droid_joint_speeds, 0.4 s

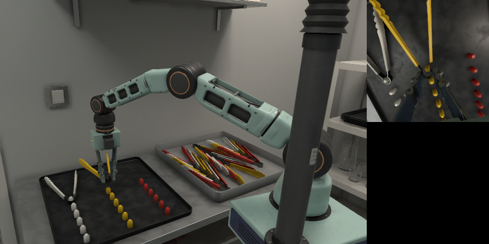R joints -41 62 -5 54 5 64 29, 546 419 79, 0 0 -100, 14 -99 0, 25. Torso joints 425. Base. Camera -447 525 614, 88 -36 -31, -37 -93 3

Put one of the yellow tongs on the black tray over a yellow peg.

[-0.01, 0.08, 0.00, 0.00, -0.01, -0.08, 0.01, 1.00, 0.000, 0.000, 0.000, 0.000]
